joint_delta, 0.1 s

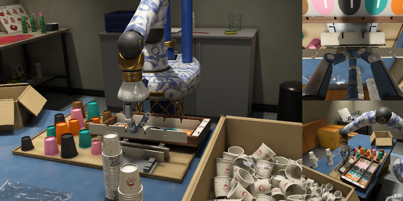R joints -20 52 -30 76 28 58 -62, 634 24 111, 4 0 -100, 68 73 3, 1, tips 0 -7 146, 6 3 146, -9 6 147. Torso joints 501. Base. Camera 1575 227 546, -93 -15 -34, -14 99 -4

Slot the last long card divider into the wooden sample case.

R430394485703494377486499t500509496i490494493m513492493 B500500500
